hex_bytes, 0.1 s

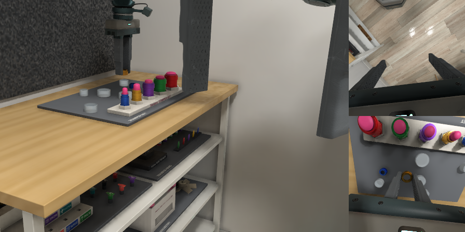R -162 252 1284, -1 100 0, -47 -1 -88, 32. L 65 74 298, 0 100 0, 62 0 -79, 128. Base. Camera 341, 1 30 95, 100 -3 0

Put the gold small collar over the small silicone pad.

8578BA7BC802805577FFF800800800800800800000800800800
